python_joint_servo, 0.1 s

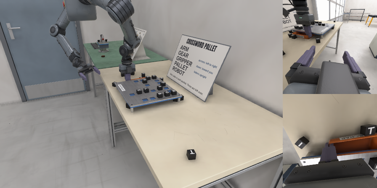R joints 48 74 -101 125 -49 -37 -145, 209 -328 865, -1 0 -100, 100 5 -1, 2. L joints -44 10 -48 92 -20 14 -47, 1 -183 894, 34 -92 -18, -93 -31 -18, 94. Torso joints 548. Base. Camera -97 -1391 1324, 31 84 -45, 93 -36 -2
right.servo_j([0.831, 1.297, -1.763, 2.189, -0.855, -0.638, -2.527])
right.gripper.move(0.002)
left.servo_j([-0.773, 0.179, -0.834, 1.607, -0.342, 0.245, -0.819])
left.gripper.move(0.094)
torso.move(0.548)
base.move(0.000, 0.000, 0.000)

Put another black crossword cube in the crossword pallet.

right.servo_j([0.821, 1.284, -1.773, 2.206, -0.846, -0.656, -2.588])
right.gripper.move(0.000)
left.servo_j([-0.774, 0.180, -0.834, 1.608, -0.342, 0.245, -0.820])
